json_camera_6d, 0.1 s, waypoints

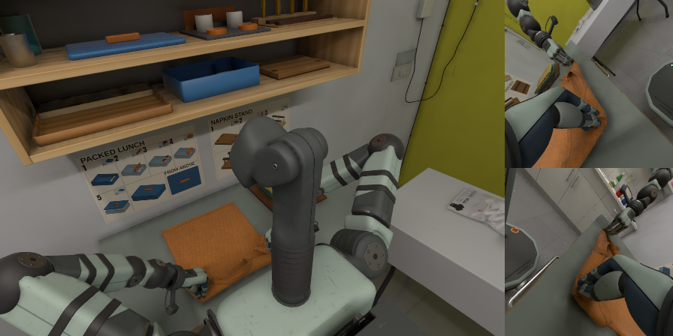R 84 286 939, 5 84 54, -89 28 -35, 0, tips 12 33 105, 19 40 105, 4 42 107, -11 39 102. L -154 379 823, 6 83 55, -79 38 -48, 0, tips 12 -33 106, 19 -44 106, 2 -46 107, -11 -38 102. Base. Camera 800, -6 -83 -55
{"right": {"position": [0.084, 0.286, 0.939], "rotation": [0.448, 0.468, -0.762, -0.893, 0.284, -0.350], "gripper": 0.000, "thumb": [0.012, 0.033, 0.105], "index": [0.019, 0.040, 0.105], "middle": [0.004, 0.042, 0.107], "ring": [-0.011, 0.039, 0.102]}, "left": {"position": [-0.154, 0.379, 0.823], "rotation": [0.612, 0.408, -0.678, -0.789, 0.379, -0.484], "gripper": 0.000, "thumb": [0.012, -0.033, 0.106], "index": [0.019, -0.044, 0.106], "middle": [0.002, -0.046, 0.107], "ring": [-0.011, -0.038, 0.102]}, "base": [0.000, 0.000, 0.000]}

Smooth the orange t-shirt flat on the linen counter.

{"right": {"position": [0.086, 0.289, 0.939], "rotation": [0.440, 0.470, -0.765, -0.896, 0.289, -0.338], "gripper": 0.001, "thumb": [0.015, 0.057, 0.095], "index": [0.016, 0.029, 0.100], "middle": [0.004, 0.032, 0.102], "ring": [-0.011, 0.039, 0.102]}, "left": {"position": [-0.154, 0.382, 0.823], "rotation": [0.613, 0.410, -0.675, -0.788, 0.372, -0.490], "gripper": 0.000, "thumb": [0.016, -0.063, 0.093], "index": [0.016, -0.027, 0.099], "middle": [0.004, -0.035, 0.102], "ring": [-0.011, -0.038, 0.102]}, "base": [0.000, 0.000, 0.000]}
